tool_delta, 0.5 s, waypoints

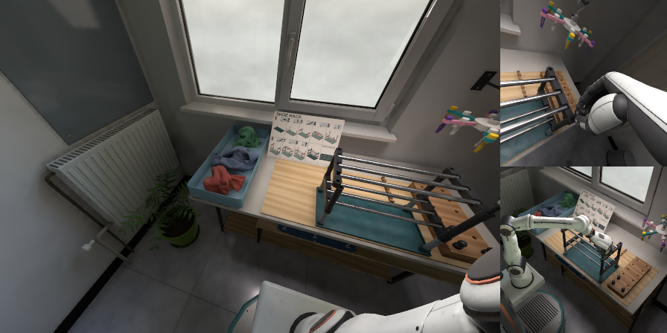R 703 373 268, 4 100 1, 94 -4 35, 13, tips 21 50 176, 33 83 178, 8 84 178, -15 60 80, -31 59 72. Base. Camera 731, 0 68 74, 100 0 0

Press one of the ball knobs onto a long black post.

R501503513500500500488t502517495i498491497m500493497r500500500l501500500 B500500500
